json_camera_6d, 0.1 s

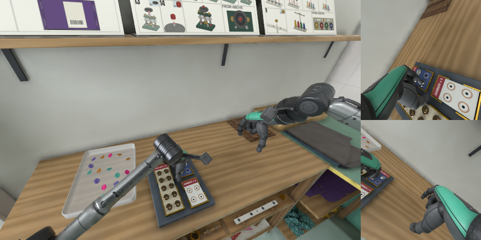R 237 69 488, -1 84 54, -36 -51 78, 49, tips 15 3 125, 15 91 125, 6 43 74, -10 40 66, -22 39 60. L 0 206 547, -4 89 45, -24 42 -87, 18, tips 15 -23 124, 15 -69 125, 6 -44 74, -10 -40 66, -21 -39 59. Base. Head -6 26. Camera 521, 1 -84 -54
{"right": {"position": [0.237, 0.069, 0.488], "rotation": [-0.933, 0.192, -0.305, -0.361, -0.508, 0.782], "gripper": 0.049, "thumb": [0.015, 0.003, 0.125], "index": [0.015, 0.091, 0.125], "middle": [0.006, 0.043, 0.074], "ring": [-0.010, 0.040, 0.066], "little": [-0.022, 0.039, 0.060]}, "left": {"position": [0.000, 0.206, 0.547], "rotation": [0.970, 0.142, -0.199, -0.241, 0.425, -0.873], "gripper": 0.018, "thumb": [0.015, -0.023, 0.124], "index": [0.015, -0.069, 0.125], "middle": [0.006, -0.044, 0.074], "ring": [-0.010, -0.040, 0.066], "little": [-0.021, -0.039, 0.059]}, "base": [0.000, 0.000, 0.000], "head": [-0.105, 0.455]}

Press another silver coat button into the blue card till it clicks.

{"right": {"position": [0.237, 0.069, 0.488], "rotation": [-0.933, 0.192, -0.305, -0.361, -0.507, 0.783], "gripper": 0.050, "thumb": [0.015, 0.003, 0.125], "index": [0.015, 0.091, 0.125], "middle": [0.006, 0.043, 0.073], "ring": [-0.010, 0.040, 0.065], "little": [-0.021, 0.039, 0.060]}, "left": {"position": [0.000, 0.213, 0.551], "rotation": [0.970, 0.143, -0.198, -0.241, 0.421, -0.875], "gripper": 0.018, "thumb": [0.015, -0.023, 0.124], "index": [0.015, -0.070, 0.125], "middle": [0.006, -0.044, 0.074], "ring": [-0.010, -0.040, 0.066], "little": [-0.021, -0.039, 0.060]}, "base": [0.000, 0.000, 0.000], "head": [-0.105, 0.455]}
